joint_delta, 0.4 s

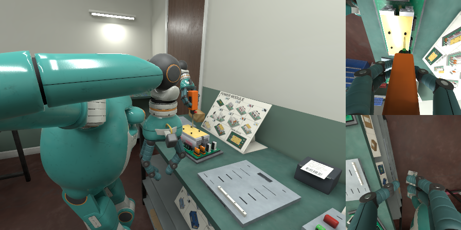R joints 101 122 -74 132 -65 92 19, 270 -397 222, 0 1 -100, -97 -25 0, 14, tips 0 -16 145, 12 14 146, -12 15 146. L joints 104 89 -76 118 -65 58 80, 453 177 244, 25 -48 -84, 87 49 -2, 35, tips 0 26 145, 12 -26 146, -12 -26 146. Torso joints 467. Base. Camera 261 -755 482, 8 95 -31, 100 -8 2

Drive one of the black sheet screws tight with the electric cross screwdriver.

R499498499499499500501500t500501500i500499500m500500500 L491499496503492491499485t500470487i500525491m500525491 B500500500
